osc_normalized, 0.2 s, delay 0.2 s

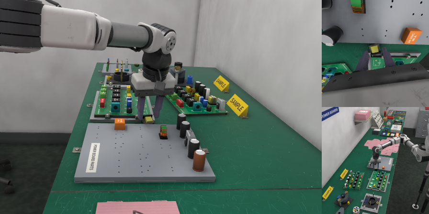R 706 -4 24, -6 21 -98, -96 -28 0, 38. Base. Camera 620 -818 342, 14 93 -34, 99 -12 7

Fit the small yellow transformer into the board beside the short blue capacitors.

[-0.003, -0.001, -0.012, 0.000, 0.000, 0.000, 0.30, 0.000, 0.000, 0.000]
